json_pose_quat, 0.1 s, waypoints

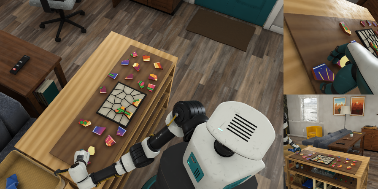R 481 -351 45, 0 -2 -100, -22 -97 2, 56, tips 15 11 124, 24 82 125, 6 82 125, -10 41 66, -21 39 59. Base. Camera 359 170 1428, -21 -50 -84, -93 37 2
{"arm": {"position": [0.481, -0.351, 0.045], "rotation": [0.012, 0.994, -0.112, 0.000], "gripper": 0.056, "thumb": [0.015, 0.011, 0.124], "index": [0.024, 0.082, 0.125], "middle": [0.006, 0.082, 0.125], "ring": [-0.010, 0.041, 0.066], "little": [-0.021, 0.039, 0.059]}, "base": [0.000, 0.000, 0.000]}

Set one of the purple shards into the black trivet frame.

{"arm": {"position": [0.481, -0.352, 0.037], "gripper": 0.052, "thumb": [0.015, 0.014, 0.124], "index": [0.024, 0.079, 0.125], "middle": [0.006, 0.079, 0.125]}}
